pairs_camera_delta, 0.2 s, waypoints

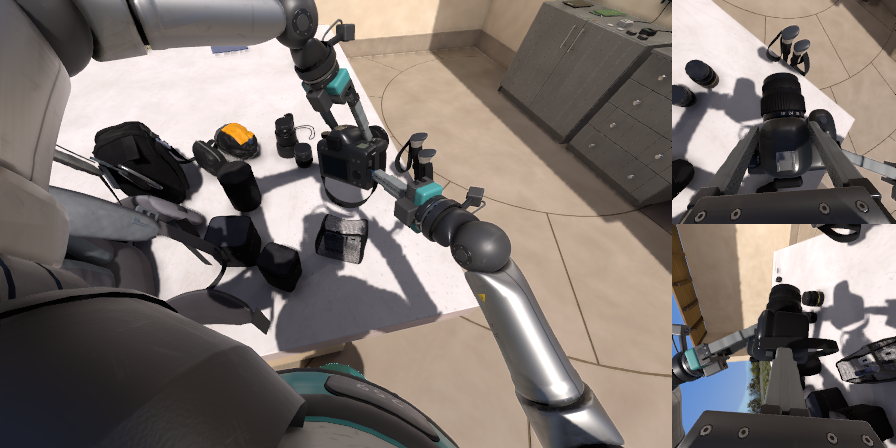R 88 -94 483, -45 -55 71, 9 76 64, 0. L 33 -198 523, 40 38 83, 78 34 -53, 72. Camera 651, 0 -57 -82

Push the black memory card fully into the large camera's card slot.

R: position x=-5 y=-2 z=+4 rotation rx=+0.1 ry=+0.0 rz=+0.0 | L: position x=+0 y=-1 z=-4 rotation rx=-0.1 ry=+0.4 rz=-0.2 grip=-10
